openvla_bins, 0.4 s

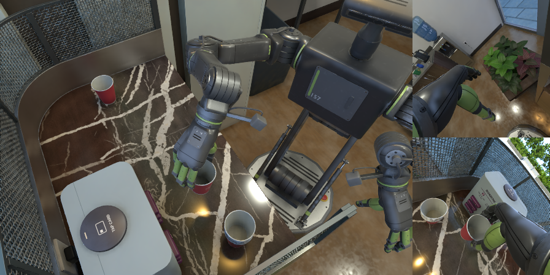R -14 80 712, 1 54 84, -57 69 -44, 64, tips 15 9 125, 21 88 126, 4 87 126, -12 84 122, -26 82 111. L 420 218 736, 0 53 85, -36 -79 50, 96, tips 15 13 123, 21 -106 124, 4 -106 125, -12 -107 121, -28 -104 102. Base. Camera 1822, -1 -55 -84

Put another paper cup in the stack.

182 172 99 127 121 118 127 129 129 128 128 127 128 128 128 128 128 128 128 128 128 128 128 128 128 128 128 128 255 128 128 128 128 128 128 128 128 128 128 128 128 128 128 128 128 128 128
